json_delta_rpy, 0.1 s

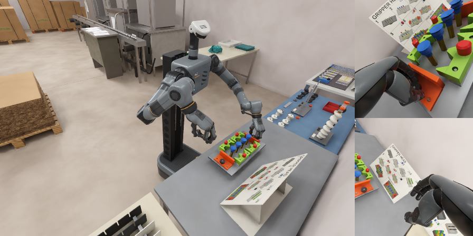R 452 -500 410, 1 1 -100, 99 17 1, 42, tips 17 18 123, 26 76 125, 6 76 125, -13 40 67. L 583 54 85, 0 -2 -100, -79 62 -1, 24, tips 24 -23 124, 25 -63 125, 6 -64 125, -13 -41 57. Base. Camera 681 -970 898, -49 63 -61, 78 63 2

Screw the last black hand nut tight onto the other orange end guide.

{"right": {"grip": 0.43}, "left": {"grip": 0.32, "thumb": {"thumb_x": -1.2, "thumb_y": 3.4, "thumb_z": -0.6}, "index": {"index_x": 0.6, "index_y": -4.8, "index_z": 0.0}, "middle": {"middle_x": 0.0, "middle_y": -4.7, "middle_z": -0.1}, "ring": {"ring_x": -0.1, "ring_y": 0.6, "ring_z": 1.9}}}
